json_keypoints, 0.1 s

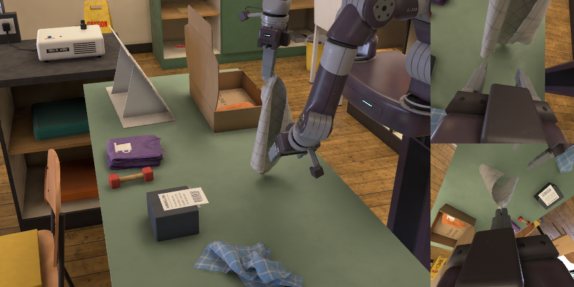R 387 -48 340, 9 -1 -100, 59 80 5, 2. L 378 86 160, -1 -70 -71, -100 1 0, 64. Base. Camera 847 1189 815, -22 -86 -47, -97 25 -1
{"right": {"points": [376.6, -47.3, 459.3, 380.9, -57.0, 339.3, 393.8, -39.6, 340.3]}, "left": {"points": [379.0, 170.1, 244.9, 336.0, 85.9, 159.8, 420.3, 85.3, 159.6]}, "base": [0.0, 0.0, 0.000]}

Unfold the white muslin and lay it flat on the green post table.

{"right": {"points": [382.1, -46.3, 459.0, 388.2, -56.2, 339.1, 398.3, -38.5, 339.9]}, "left": {"points": [376.6, 170.0, 243.9, 335.5, 85.8, 158.9, 415.7, 85.2, 158.5]}, "base": [0.1, -0.1, 0.000]}
